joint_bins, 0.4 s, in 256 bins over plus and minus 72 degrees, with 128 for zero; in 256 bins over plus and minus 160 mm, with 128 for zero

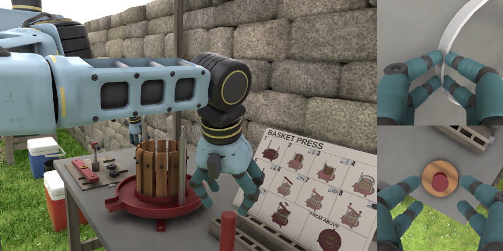R joints 102 133 -103 133 -88 73 -121, 288 -438 263, 32 18 -93, 50 -87 0, 45, tips 19 -31 131, 19 31 131, -19 30 131, -19 -31 132. L joints 81 54 -121 61 -81 40 23, 559 473 72, 25 7 -97, 93 25 26, 0, tips 18 8 130, 19 -4 130, -19 -4 130, -19 7 131. Torso joints 733. Base. Camera -34 -768 493, 56 80 -22, 82 -57 3

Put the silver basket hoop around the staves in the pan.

128 127 128 128 128 128 129 103 128 128 128 128 128 128 128 128 128 128 128 128 127 127 128 127 129 128 127 0 128 128 128 128 127 129 128 128 128 128 128 127 128 128 128 128
